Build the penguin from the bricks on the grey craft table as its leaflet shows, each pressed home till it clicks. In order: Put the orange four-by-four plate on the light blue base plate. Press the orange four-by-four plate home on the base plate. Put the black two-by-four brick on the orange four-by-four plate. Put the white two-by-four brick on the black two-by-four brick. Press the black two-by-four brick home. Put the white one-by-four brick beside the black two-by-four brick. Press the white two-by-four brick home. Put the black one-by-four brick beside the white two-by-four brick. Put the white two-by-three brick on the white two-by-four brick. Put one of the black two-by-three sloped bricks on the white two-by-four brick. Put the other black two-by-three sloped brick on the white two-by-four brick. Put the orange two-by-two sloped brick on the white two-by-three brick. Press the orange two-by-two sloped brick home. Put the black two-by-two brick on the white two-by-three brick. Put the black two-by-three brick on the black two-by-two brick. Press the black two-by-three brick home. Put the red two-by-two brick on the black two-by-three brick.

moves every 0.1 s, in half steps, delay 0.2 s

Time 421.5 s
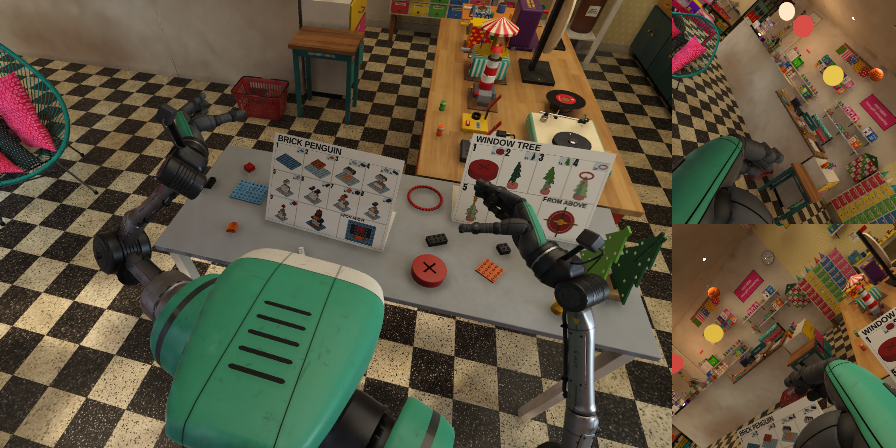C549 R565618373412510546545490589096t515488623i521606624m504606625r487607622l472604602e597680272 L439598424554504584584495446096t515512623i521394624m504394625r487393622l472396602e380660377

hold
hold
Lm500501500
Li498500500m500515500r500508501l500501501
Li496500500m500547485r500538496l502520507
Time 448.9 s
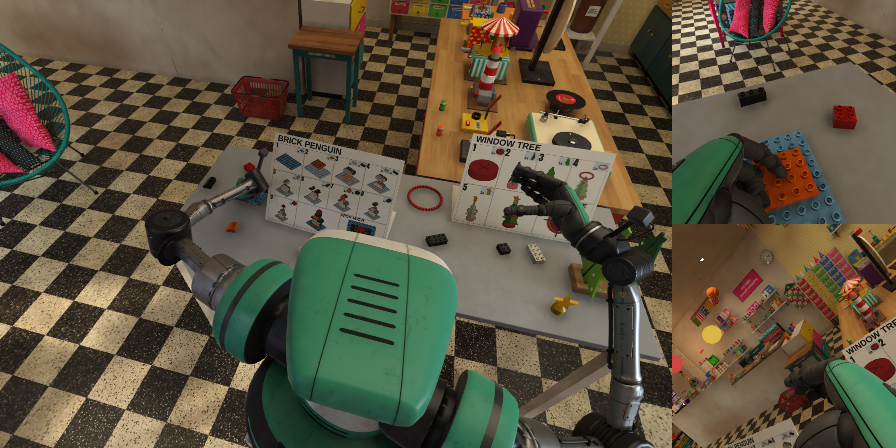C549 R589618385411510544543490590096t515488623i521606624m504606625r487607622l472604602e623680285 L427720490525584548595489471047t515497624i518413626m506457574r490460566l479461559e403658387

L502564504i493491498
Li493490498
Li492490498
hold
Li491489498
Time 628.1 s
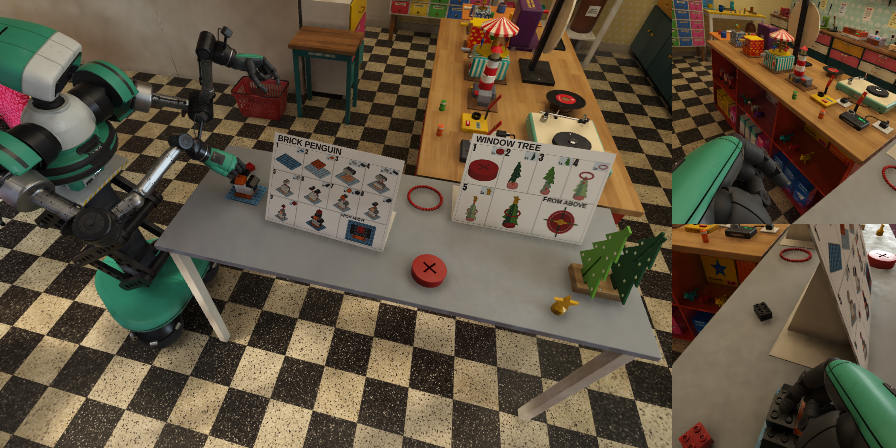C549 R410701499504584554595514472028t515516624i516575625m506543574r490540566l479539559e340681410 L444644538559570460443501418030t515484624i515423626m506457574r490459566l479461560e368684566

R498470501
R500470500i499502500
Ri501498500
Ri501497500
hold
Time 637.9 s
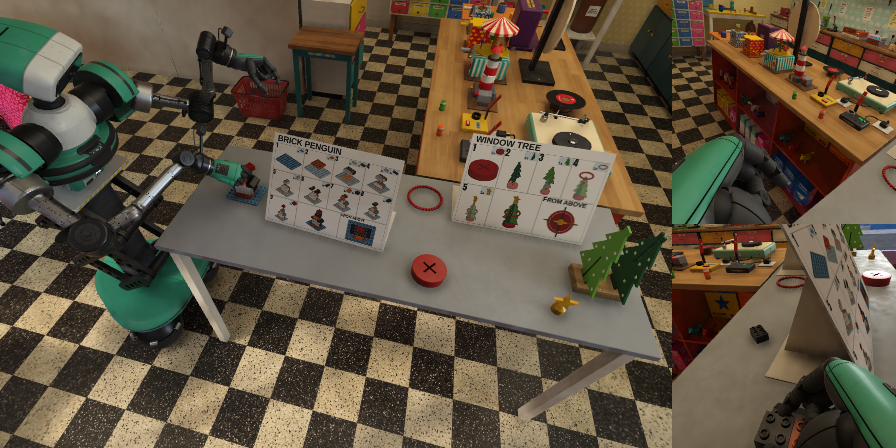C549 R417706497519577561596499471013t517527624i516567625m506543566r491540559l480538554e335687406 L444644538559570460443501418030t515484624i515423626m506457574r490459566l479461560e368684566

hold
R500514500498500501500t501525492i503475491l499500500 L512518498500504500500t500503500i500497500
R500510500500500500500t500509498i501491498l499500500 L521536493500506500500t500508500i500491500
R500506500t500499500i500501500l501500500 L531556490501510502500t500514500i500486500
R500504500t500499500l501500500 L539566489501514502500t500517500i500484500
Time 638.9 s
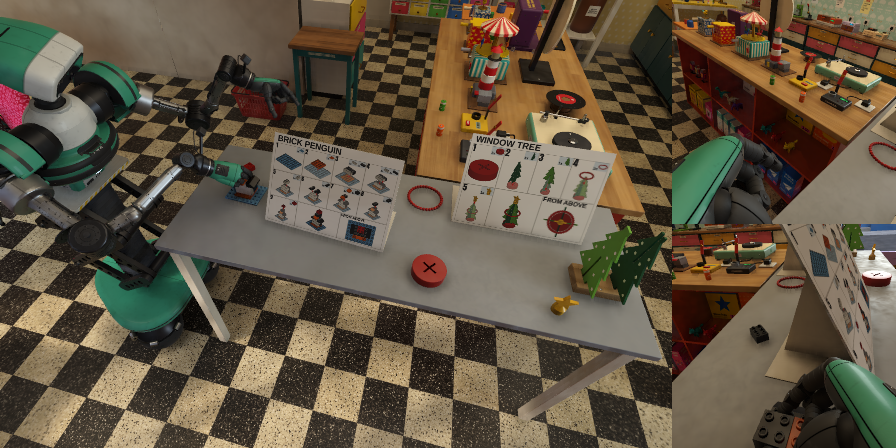C549 R417706496520577561596499471020t517523624i516572625m506543566r491540559l479538554e335687405 L458668533551571452431501428061t515505624i515402626m506457574r490459566l479461560e361695566

R498482501t499497500m500500506r500500504 L548588484500518500500
R498474501i499500500r499501503 L548588484500516500500
R499466498m500501502r500500502l500500501 L548588484502516499500
R499460480500504500500r500500502l500500501 L547588482502516499500
R495460460500506500500 L547586482500516500500
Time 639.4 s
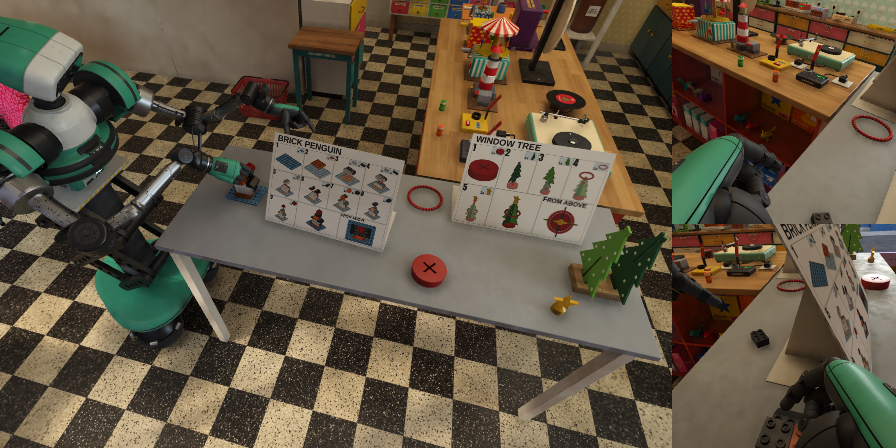C549 R417701496520576561596499471029t516516624i515578625m506543573r490540565l479539559e336685405 L470691529542572445420501440061t515505624i515402626m506457574r490459566l479461560e359699565

R491458435502512499500m500500501l500501501 L544578484500516500500
R489456413502516499500e471492450 L538568487502514499500
R487456405502520499500 L528550490502510499500
R486458404502522499500 L519534493500506500500
R486458404503524501500 L510516497
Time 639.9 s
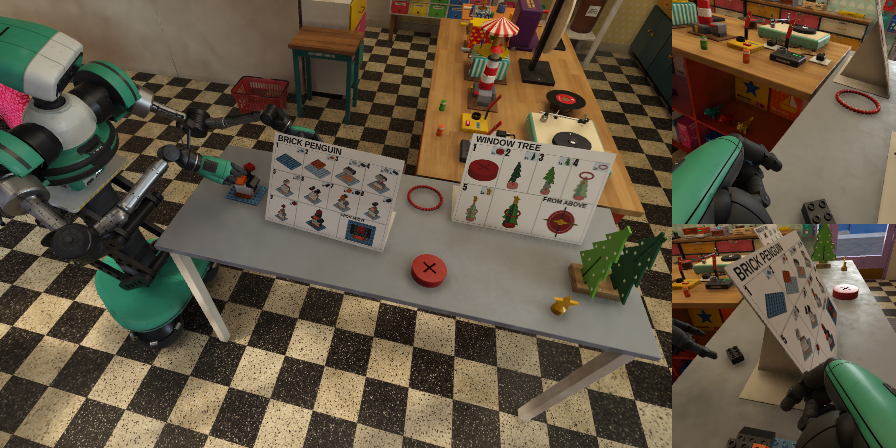C549 R415690479528576559591498460029t516516624i515578625m506544574r490540566l479539560e331682394 L481710525534572440413500451061t515505624i515402626m506457574r490459566l479461560e361698560

R487460403503526501500
R487460403502528499500
R486460404502530499500
R486460404502530499500
R486460404502532499500
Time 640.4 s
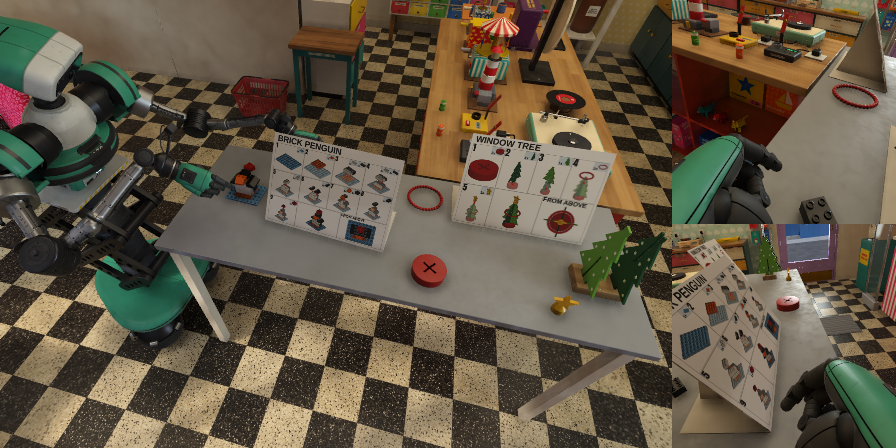C549 R412679453542574553579499439029t516516624i515578625m506544574r490540566l479539560e321677382 L482712525534572440412500452061t515505624i515402626m506457574r490459566l479461560e362697559

R487460405502532499500
R487460405502532499500
R487460405501532497500
R487458405501532497500e473486478
R487460405501532497500
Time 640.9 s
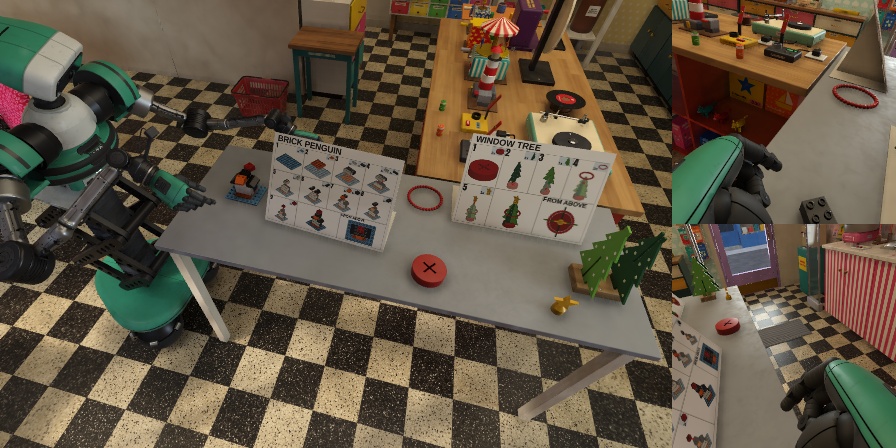C549 R409669428556572540559499419029t516516624i515578625m506544574r490540566l479539560e312672374 L482713525534572440413500452061t515505624i515402626m506457574r490459566l479461560e362697559

R487462405502532499500
R487460405501532497500
R487458405501530497500
R487460405501528497500
R488460407501526497500
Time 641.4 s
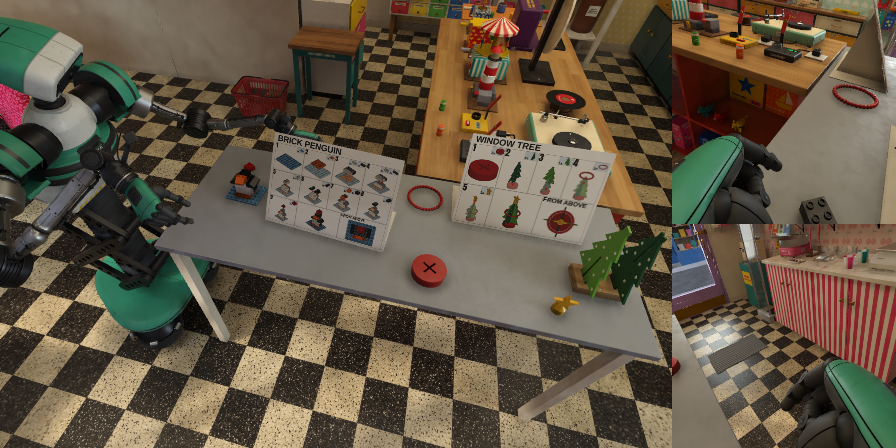C549 R406658402567570524534500406029t516516624i515578625m506544574r490540566l479539560e306667369 L482712525534572440413500451061t515505624i515402626m506457574r490459566l479461560e362697559

R488460407499524498500
R488460407499522498500
R490464415500520500500
R491470426500516500500
R493476443499510498500
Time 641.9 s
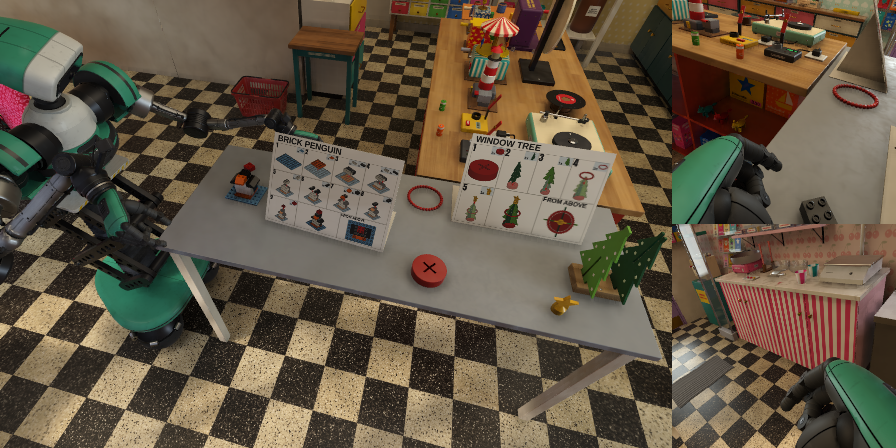C549 R403648378571569510514500401029t516516624i515578625m506544574r490540566l479539560e300662366 L482712525534572440413500451061t515505624i515402626m506457574r490459566l479461560e362697559

R495484460499506498500
R497490481
R499496494500502500500
L500500500
hold
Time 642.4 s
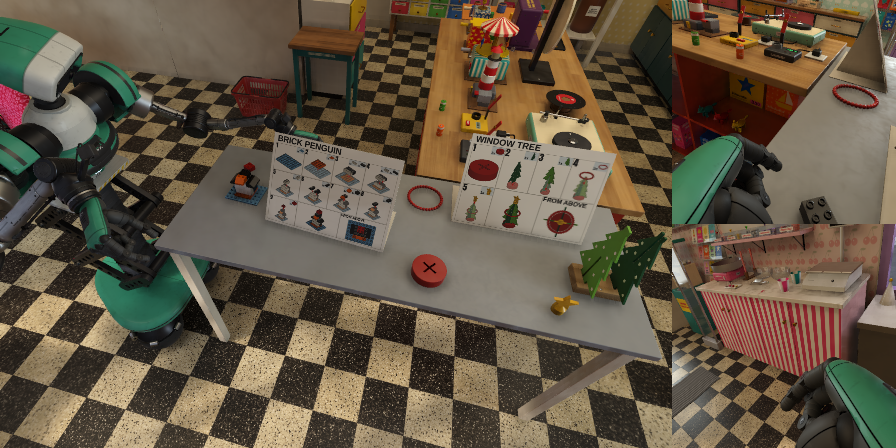C549 R402644368572569506508500400029t516516624i515578625m506544574r490540566l479539560e299661365 L482713525534572440413500451061t515505624i515402626m506457574r490459566l479461560e362697559

hold
hold
R499500503
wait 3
L504510491t500494500i500504500
R498498501 L509520479
L514530470t500495500i500503500
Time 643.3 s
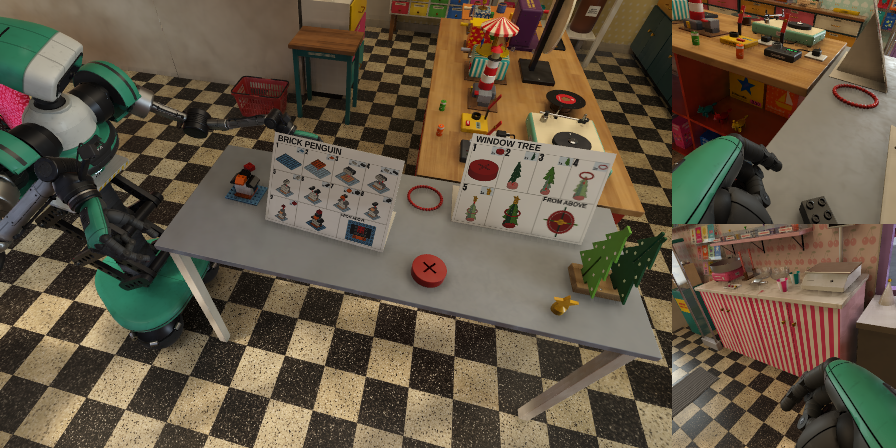C549 R402644369572569506508500400029t516516624i515578625m506544574r490540566l479539560e299661366 L482713525534572440413500451060t515505624i515402626m506457574r490459566l479461560e362697558

L516534467502500499500t500495500i500503500
L516534469t500494500i500503500
L512528476i500503500
L509520482t500495500i500503500
L505512488t500495500i500503500
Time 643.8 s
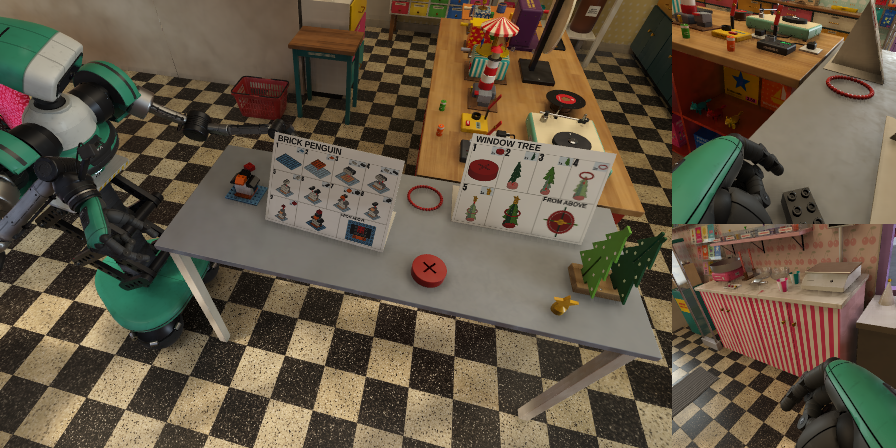C549 R401644369572569506508500400029t516516624i515578625m506544574r490540566l479539560e299661365 L486721517534573440412501452047t515495624i515408626m506457574r490459566l479461560e365696551

L503504494t500495500i500503500
Lt500496500i500503500
Lt500496500i500503500
Li500503500
Lt500497500i500503500
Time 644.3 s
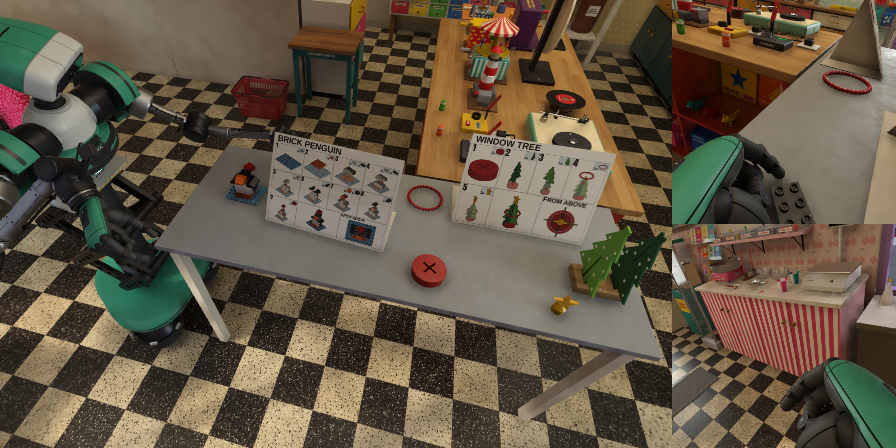C549 R401644369572569506508500400029t516516624i515578625m506544574r490540566l479539560e299661365 L487723515534573440413501452037t515487624i515414626m506457574r490459566l479461560e366695549

Lt500497500i500503500
Lt500497500i500503500
Lt500497500i500504500
Lt500497500i500504500
Lt500497500i500504500
Lt500497500i500505500
Lt500497500i500502500
Lt501489498i501512498m500500499r500500499l500500499
Lt502476494i502524494m500500497r500500497l500500497
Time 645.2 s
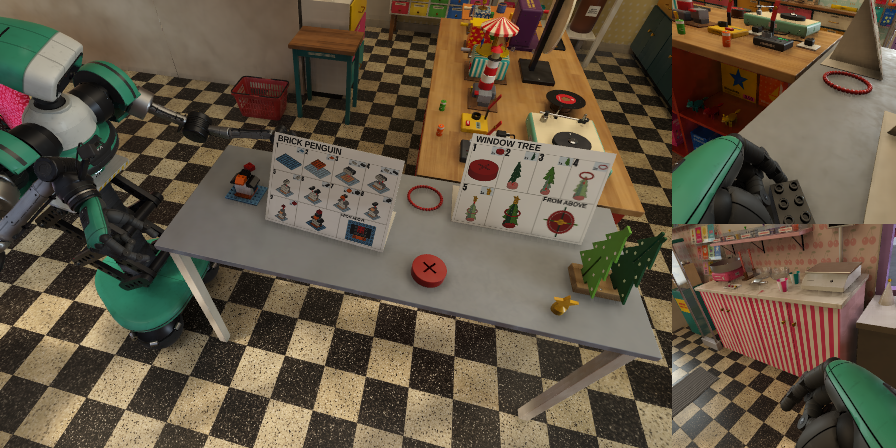C549 R401644369572569506508500400029t516516624i515578625m506544574r490540566l479539560e299661365 L487723515534573440413501452027t515481624i515422626m506457574r490459566l479461560e366695550

Lt503467490i504534490l501500497
Li504532490m500500497r500500497
Lt503466489i505534490m500500497r500500497l501499497
Lm500500497
Lm500500497r500500497l500500498
Li502534489m500500497r500500497l500500498
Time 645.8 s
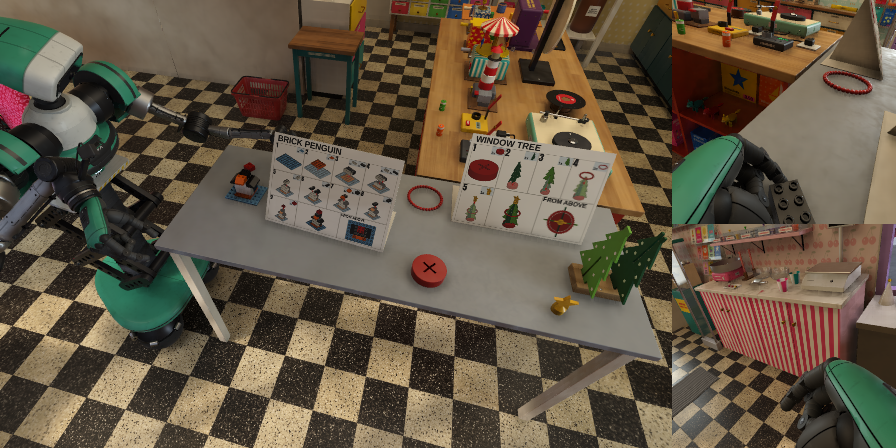C549 R401644369572569506508500400029t516516624i515578625m506544574r490540566l479539560e299661365 L487723515534573440413501451024t515479624i517424625m507457569r490459562l479461555e366695550

hold
Lt505466489m500500497r499499497l500499498
hold
Lm500499498l501502502
hold
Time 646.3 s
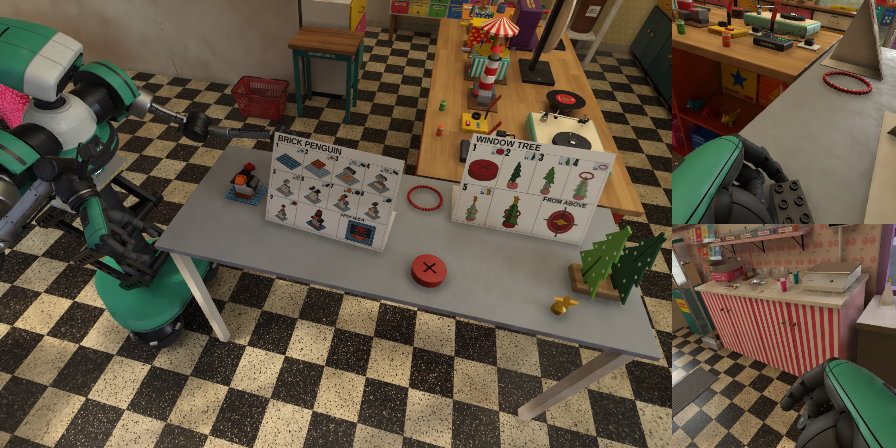C549 R401644369572569506508500400029t516516624i515578625m506544574r490540566l479539560e299661365 L487723515534573440413501452024t514479624i516424625m507457565r490459558l479460552e366695550

hold
hold
Ll501500500
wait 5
L500482500
L500464500
L500458500
